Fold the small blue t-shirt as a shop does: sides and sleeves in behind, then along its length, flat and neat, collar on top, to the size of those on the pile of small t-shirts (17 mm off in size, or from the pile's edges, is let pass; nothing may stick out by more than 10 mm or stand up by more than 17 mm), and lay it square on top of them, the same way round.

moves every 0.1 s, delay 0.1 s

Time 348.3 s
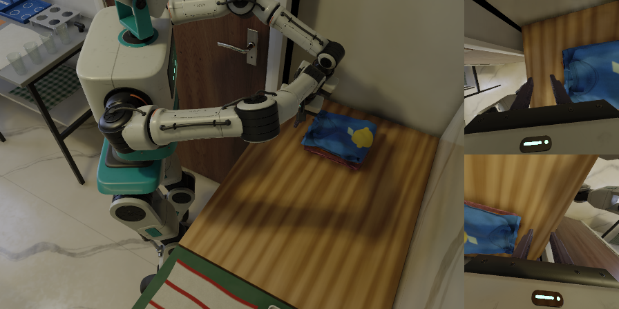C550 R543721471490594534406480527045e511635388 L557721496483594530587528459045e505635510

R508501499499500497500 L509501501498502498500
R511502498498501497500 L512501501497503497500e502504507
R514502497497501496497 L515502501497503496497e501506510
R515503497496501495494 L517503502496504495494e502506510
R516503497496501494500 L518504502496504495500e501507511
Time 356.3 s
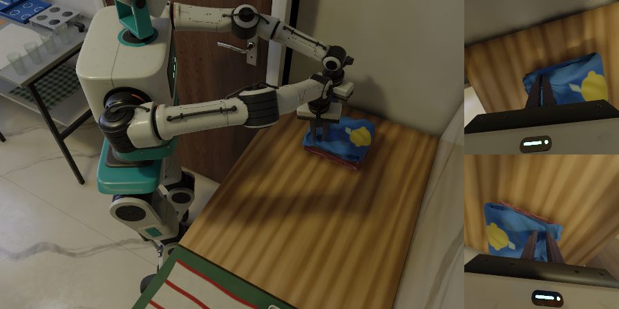C550 R571735467519597515406514531029e512642404 L587739496515599504579491439005e507656518

R499496504500499501500
R498496504500498501500
R498497504
R498498503500499501500
R499499502
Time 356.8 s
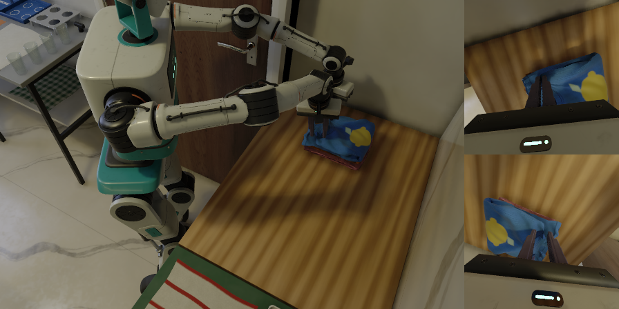C550 R570733469518597516405513529029e512641405 L587739496515599504579491439005e507656518

hold
R500500501
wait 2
R501501500
R501503501
R501505501501499501500
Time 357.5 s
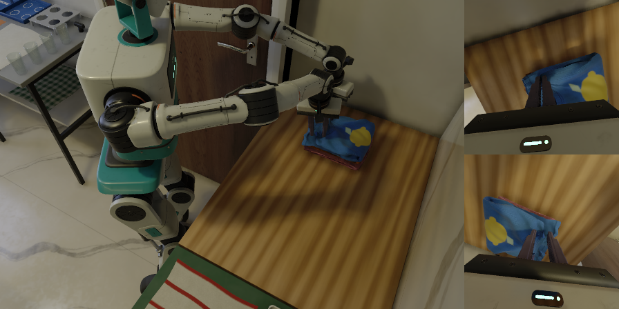C550 R570733469517597516405512529029e512641406 L587739496515599504579491439005e507656518

R502506501
R502506501500500501500
R502506502500500501500
R502507501
R501508500500500501500
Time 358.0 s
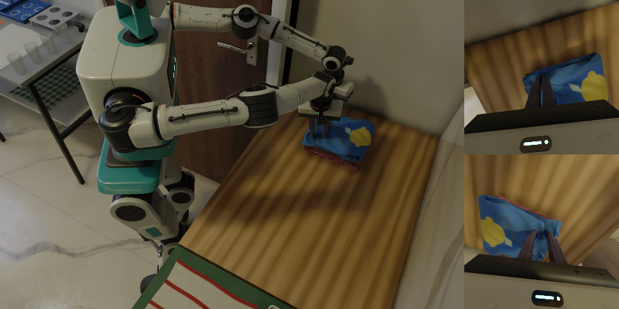C550 R571736470515597517405510528029e512645407 L587739496515599504579491439005e507656518

R501507500
R501507501
R501507500
R500505500
R500502500
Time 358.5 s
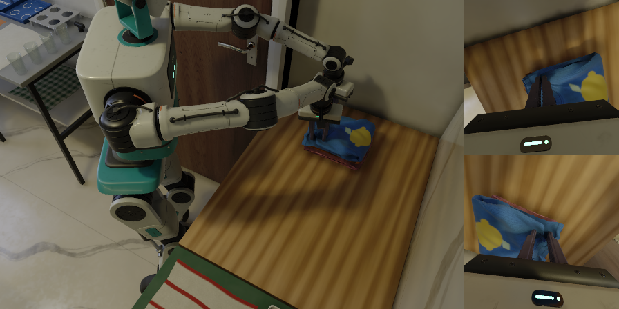C550 R572740470514597517404509528029e512648408 L587739496515599504579491439005e507656518

R500501500500499500496
R501501500
hold
R501501500
R501501499500500500496
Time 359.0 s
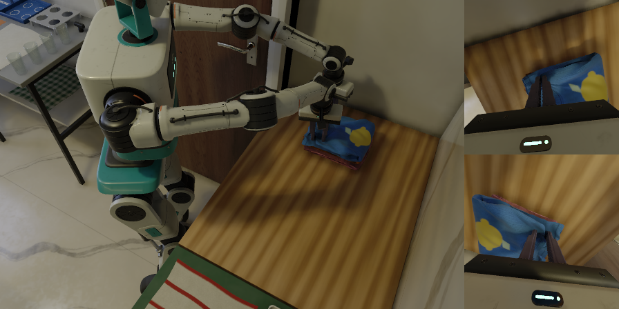C550 R572740470514597517404509527026e512648408 L587739496515599504579491439005e507656518

R501501499
R502501500500500500496
R502501500
R501501500500500500495
hold
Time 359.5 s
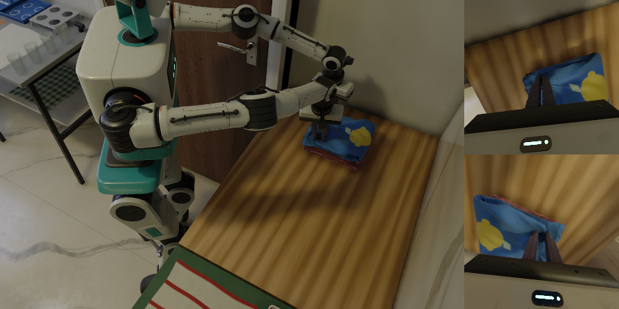C550 R572740470515597517404510527013e512649409 L587739496515599504579491439005e507656518

R502501499500500500493
R502501499500500501493
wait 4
R501501500
hold
hold
